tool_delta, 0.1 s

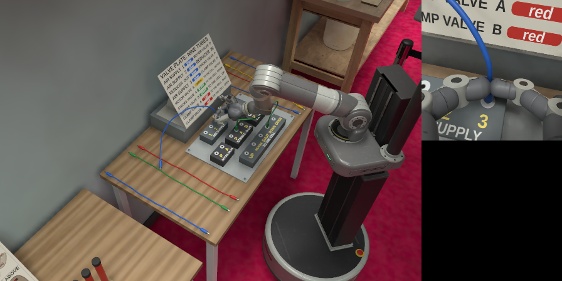R 32 1408 1465, -79 51 34, 39 0 92, 0, tips 0 -13 159, 30 94 177, 0 7 161, -30 94 177. Base. Camera 2344, 0 74 67, 100 0 0

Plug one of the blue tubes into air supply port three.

R492500500500499500501t500518487i500500500m500473480r500500500 B500500500
